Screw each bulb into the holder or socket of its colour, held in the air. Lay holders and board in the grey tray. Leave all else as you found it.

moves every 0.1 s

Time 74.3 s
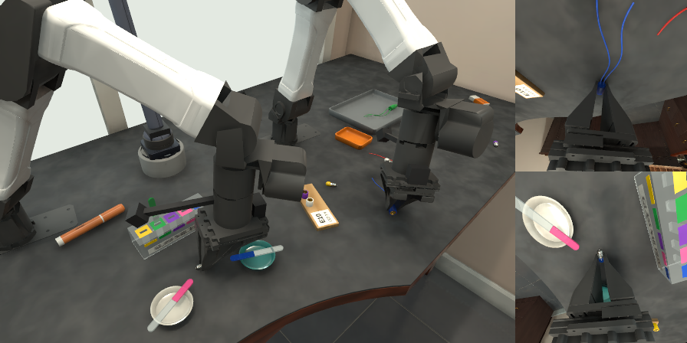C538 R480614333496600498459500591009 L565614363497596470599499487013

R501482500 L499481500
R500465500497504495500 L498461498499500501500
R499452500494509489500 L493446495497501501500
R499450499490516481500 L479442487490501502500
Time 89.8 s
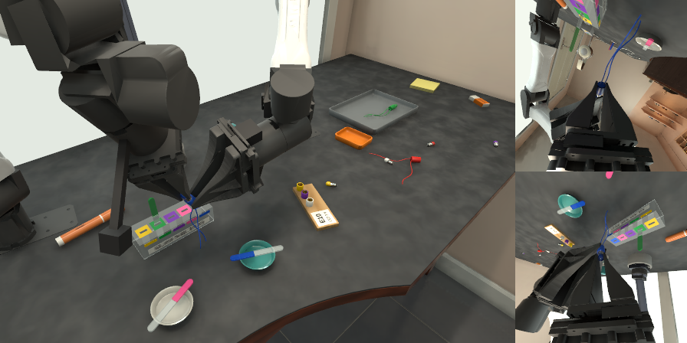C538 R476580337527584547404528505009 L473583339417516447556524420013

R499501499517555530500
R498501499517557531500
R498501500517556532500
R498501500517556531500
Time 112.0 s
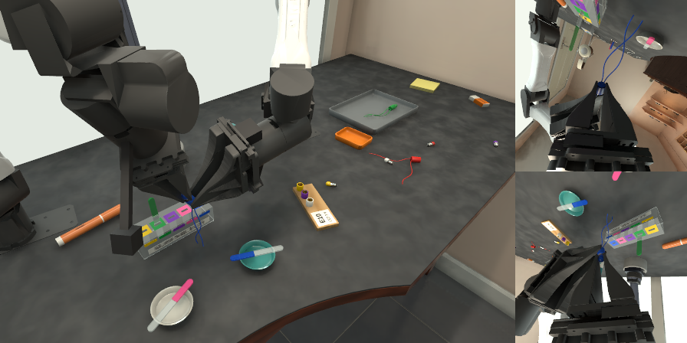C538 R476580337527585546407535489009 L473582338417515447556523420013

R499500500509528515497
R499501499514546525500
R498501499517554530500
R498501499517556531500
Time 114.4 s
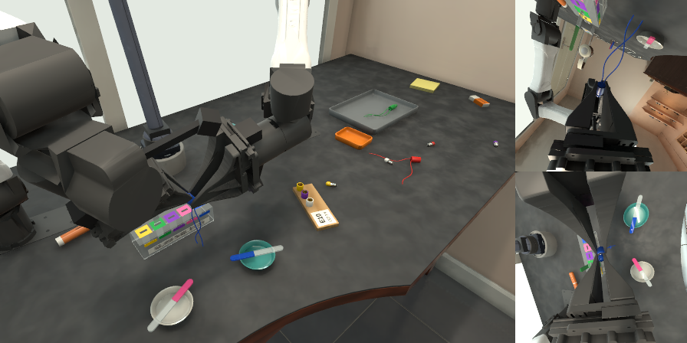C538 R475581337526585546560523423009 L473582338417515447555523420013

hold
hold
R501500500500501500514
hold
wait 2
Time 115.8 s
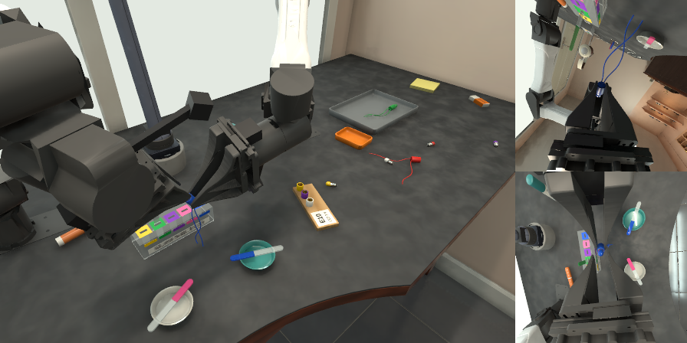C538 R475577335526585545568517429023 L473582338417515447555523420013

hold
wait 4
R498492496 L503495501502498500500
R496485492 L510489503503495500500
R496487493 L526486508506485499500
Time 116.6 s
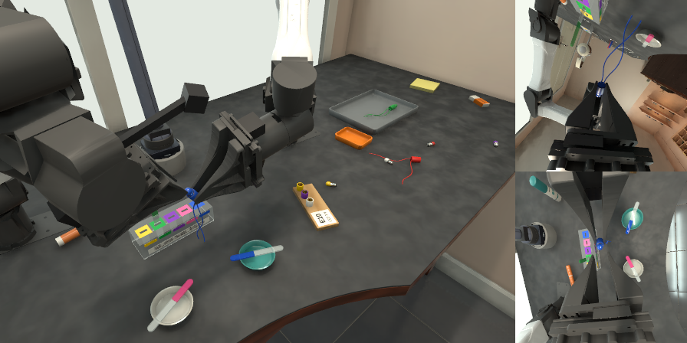C538 R474574333526585545568517428023 L476580339419517443559525423013

R498494497 L542488513508476498500
L554493520511469498500
L560495524512466498500
L563498529513465499500
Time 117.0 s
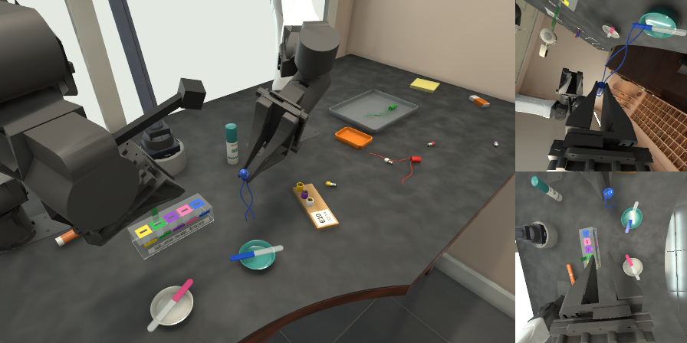C538 R473573333526585545568517428023 L496577347448529420584531456013

L563498531512466500500
L562500535512467500500
L560501537512468501500
L558501540512468502500
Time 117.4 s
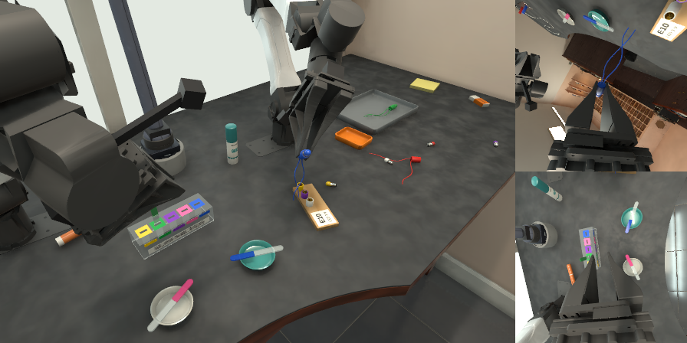C538 R473573333526585545568517428023 L520577360485543411594535501013

L555500540511470502500
L551500542511471503500
L547500542511473503500
L542500542510474503500
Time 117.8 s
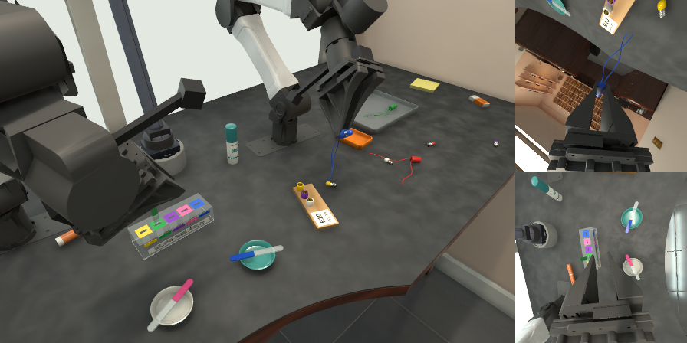C538 R473573333526585545568517428023 L539577375515555418585534539013

L540499542509475503500
L538499543509475504500
L537499544509475505500
L535499546509475506500
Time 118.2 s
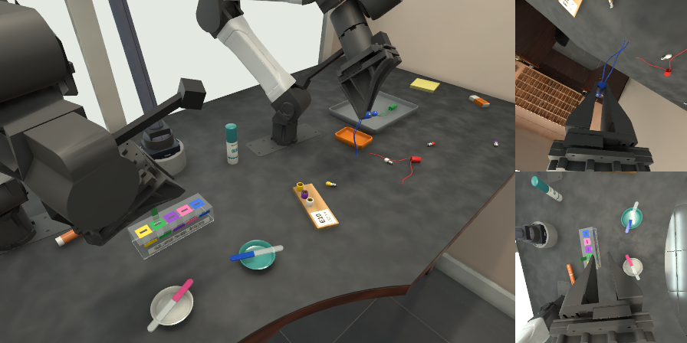C538 R473573333526585545568517428023 L554577392537565434566531568013

L535499548509475506500
L534499552510474507500
L534499557510472508500
L533499562511470510500
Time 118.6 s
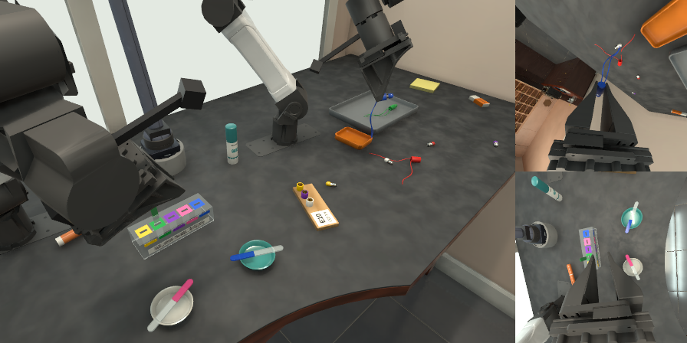C538 R473573333526585545568517428023 L567576412550576459535525590013

L531498564510470511500
L528498565510470512500
L525499566510469513500
L522502566509469514500
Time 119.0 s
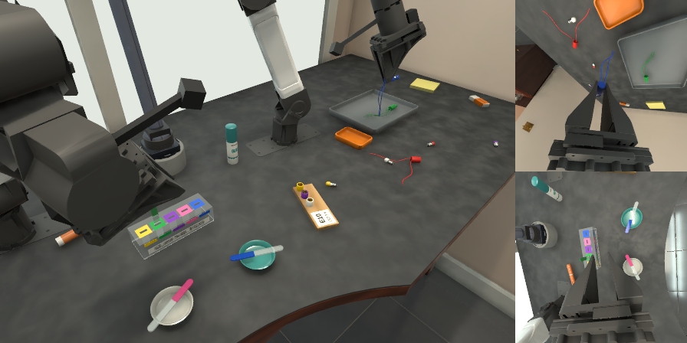C538 R473573333526585545568517428023 L579575436548587491493514599013

L520505565508469515500
L516514561507470515500
L512524553505474514500
L506528533503483509500
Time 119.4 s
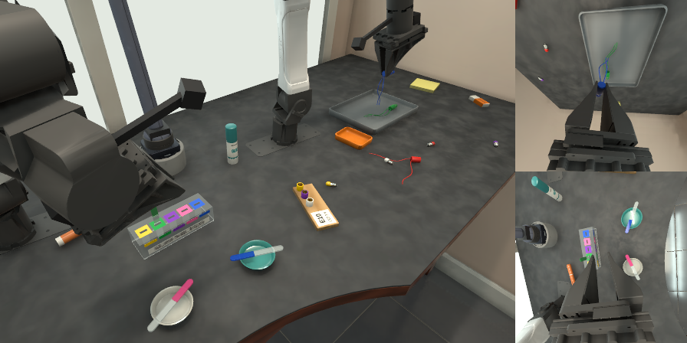C538 R473573333526585545568517428023 L585581458531594513457502590013

L504527515
L508529507
L516534507
L525536511
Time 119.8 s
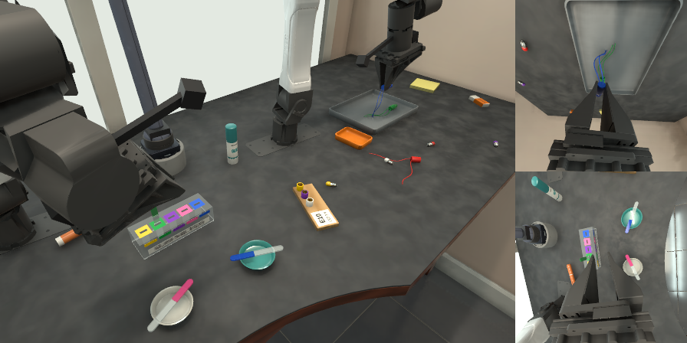C538 R473573333526585545568517428023 L589593461529595515454500589013

L531535513
L534533514
L533531514
L527526511
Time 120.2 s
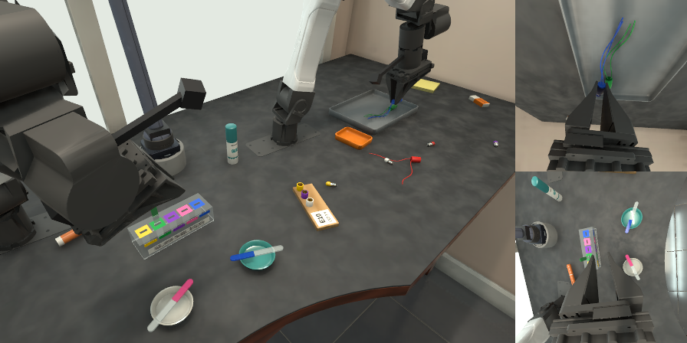C538 R473573333526585545568517428023 L601605466529595515454500589013

L520522508
L512516505
L506513503500500500510
hold
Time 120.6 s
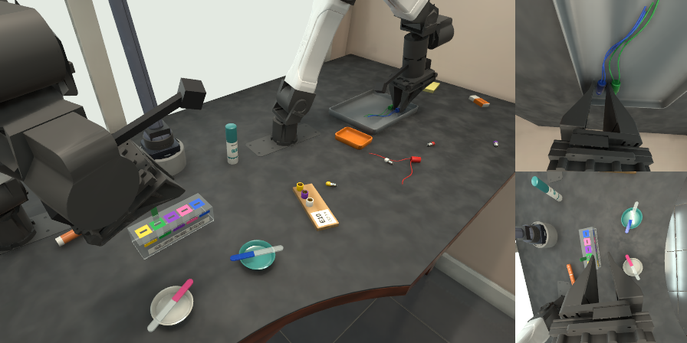C538 R473573333526585545568517428023 L605611468529595514454501589023

hold
hold
L500501500
hold
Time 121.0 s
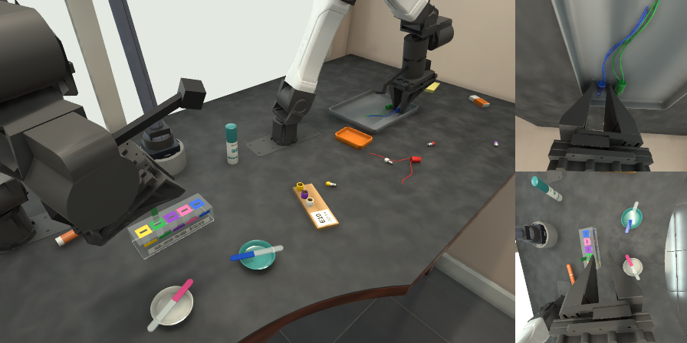C538 R473573333526585545568517428023 L605611468529595515454501589023

hold
hold
hold
hold
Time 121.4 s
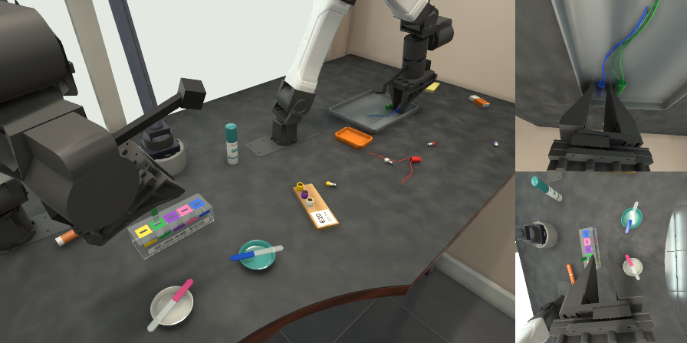C538 R474573333526585545568517428023 L605611468529595515454501589023

hold
hold
hold
L501492500
L501482498
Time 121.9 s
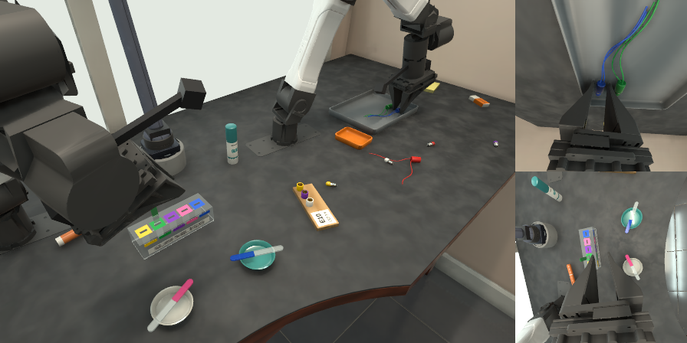C538 R474573333526585545568517428023 L605610468529595515454501589023

L503467488499500502500
L505460474497501504500
L509471455494503506500
L511489440493504509500
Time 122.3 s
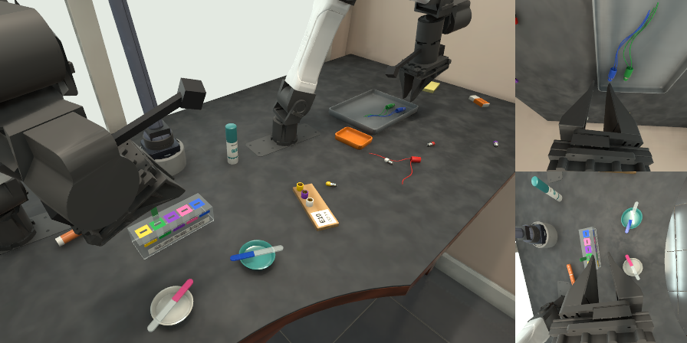C538 R474573333526585545568517428023 L607598459525596511455502589023

L511502432493504511500
L510508430494504512500
L508515432495504512500
L506522440496503511500
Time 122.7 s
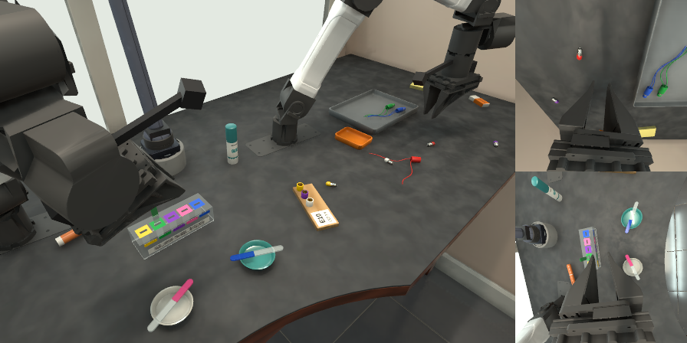C538 R474573333526585545568517428023 L611601434511599502460503591023

L503525461498502507500
L501524481
L500516494
hold
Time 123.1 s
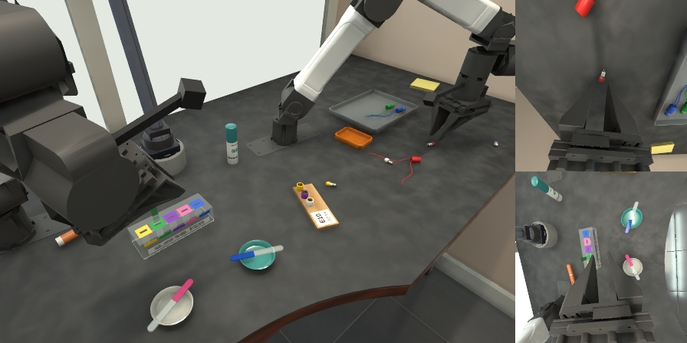C538 R473573333526585545568517428023 L612609424505600500461502592023

hold
hold
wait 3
L499504500500498501500
L498508499
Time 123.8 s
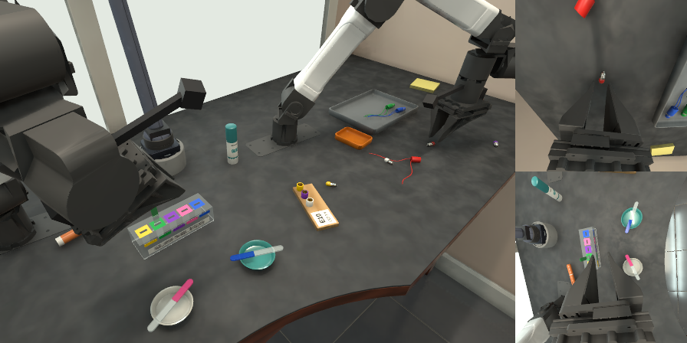C538 R474573333526585545568517428023 L612610424505600500460502592023

L498510499499498501500
L499511500
L500510500
L500508500
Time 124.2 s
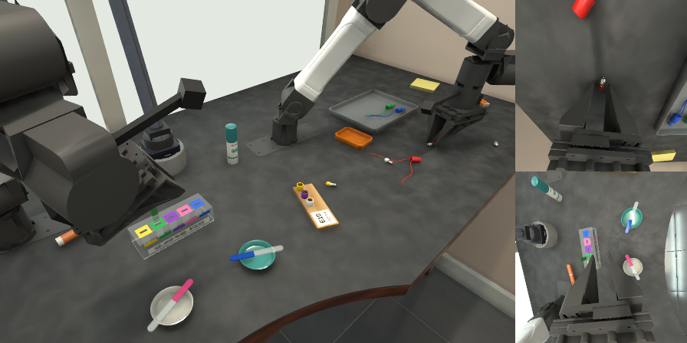C538 R474573333526585545568517428023 L612614424504600500459502591023

hold
hold
L500501500500500500485
hold
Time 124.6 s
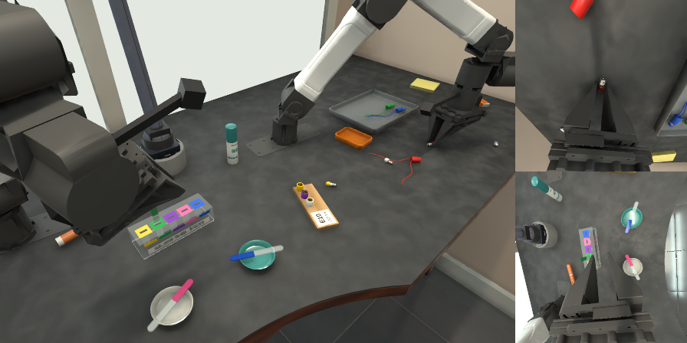C538 R474573333526585545568517428023 L611614424504600500459502591009

hold
L501501499500499500497
hold
L501501500
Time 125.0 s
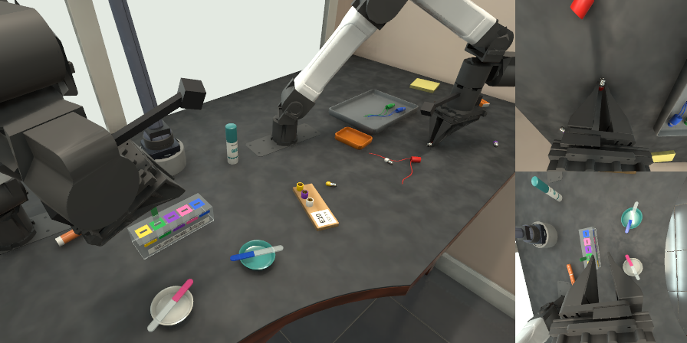C538 R474573333526585545568517428023 L611614424504600500459501591009

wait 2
R498500493500502501500 L500492500
R495500485500505501500 L498481498500501500500
R490501472500510500500 L490468487500507499500
R486501462500514500500 L479462475499513499500
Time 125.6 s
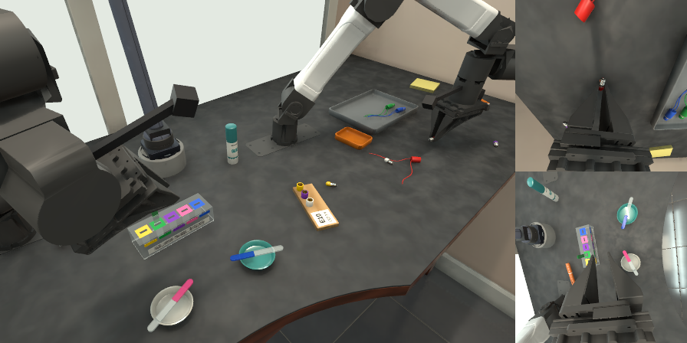C538 R472573328529585544563517424023 L610608422504600500462502592009

R482501454500517500500 L465466461499520500500
R481501451500518500500 L455478454500525500500
R480501450500518500500 L449488450500527500500
R480500454500517500500 L447494451500527500500
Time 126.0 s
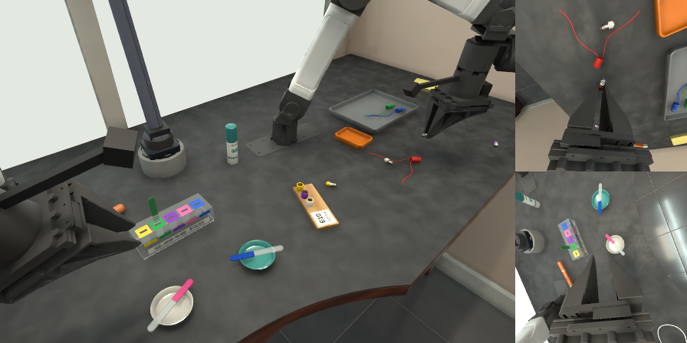C538 R465574310537586536544518412023 L595599406504600498490503599009

R484500464500514500500 L446497452499527501500
R489500475500510500500 L446499455500526500500
R494500487 L446500457500525500500
L444500458500526500500
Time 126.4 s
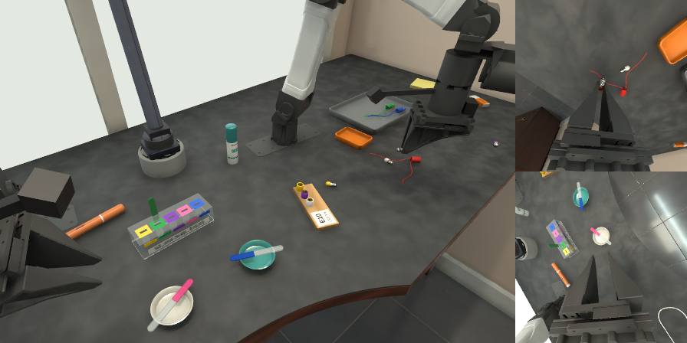C538 R460574299542586530532517407023 L575598388503600496524503597009

L444500461500525500500
L444500463500524500500
L444500465500523500500
L444500466500524500500
